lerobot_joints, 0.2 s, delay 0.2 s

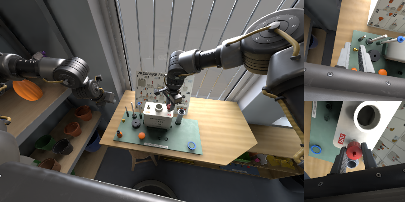R joints 112 -5 -127 84 -53 25 -126, 546 -17 204, 0 0 -100, 81 59 0, 30. L joints 107 53 -111 133 -71 -28 -13, 503 320 236, 52 0 -85, -1 -100 0, 19. Torso joints 791. Base. Camera 129 15 686, 67 12 -73, 18 -98 0
{"right_j1.pos": 111.6, "right_j2.pos": -4.9, "right_j3.pos": -127.2, "right_j4.pos": 84.1, "right_j5.pos": -52.8, "right_j6.pos": 24.9, "right_j7.pos": -125.6, "right_grip.pos": 28, "left_j1.pos": 106.8, "left_j2.pos": 52.8, "left_j3.pos": -110.7, "left_j4.pos": 133.4, "left_j5.pos": -71.4, "left_j6.pos": -28.2, "left_j7.pos": -12.9, "left_grip.pos": 17, "t1.pos": 790.6, "forward.pos": 0.0, "left.pos": 0.0, "turn_left.pos": 0.0}

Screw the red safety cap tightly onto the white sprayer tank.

{"right_j1.pos": 107.1, "right_j2.pos": -2.3, "right_j3.pos": -118.6, "right_j4.pos": 82.2, "right_j5.pos": -62.7, "right_j6.pos": 20.6, "right_j7.pos": -83.8, "right_grip.pos": 0, "left_j1.pos": 106.8, "left_j2.pos": 52.7, "left_j3.pos": -110.7, "left_j4.pos": 133.4, "left_j5.pos": -71.4, "left_j6.pos": -28.3, "left_j7.pos": -12.8, "left_grip.pos": 17, "t1.pos": 790.7, "forward.pos": 0.0, "left.pos": 0.0, "turn_left.pos": 0.0}
